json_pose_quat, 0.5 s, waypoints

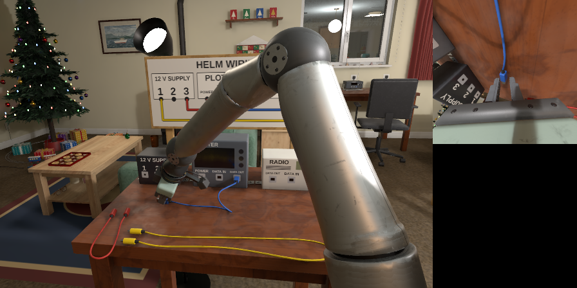R 482 -440 31, 42 -42 -81, 9 90 -42, 21. Base. Camera 202 273 425, 15 -94 -30, -99 -15 -3
{"arm": {"position": [0.482, -0.440, 0.031], "rotation": [0.219, -0.006, 0.950, -0.220], "gripper": 0.021}, "base": [0.000, 0.000, 0.000]}

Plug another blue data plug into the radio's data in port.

{"arm": {"position": [0.482, -0.447, 0.023], "rotation": [0.219, -0.005, 0.950, -0.221]}}
